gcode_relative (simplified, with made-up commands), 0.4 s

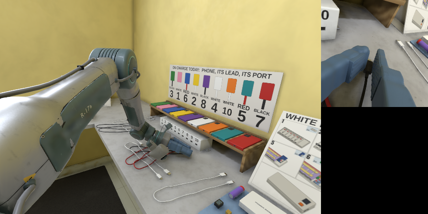R 456 503 35, 87 -38 -31, -36 -92 12, 10. Base. Camera 199 -83 426, 19 94 -28, 98 -19 4

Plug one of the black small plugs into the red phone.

G91 G1 X7.6 Y-7.3 Z22.2 A0.0 B0.1 C3.5 S7.2
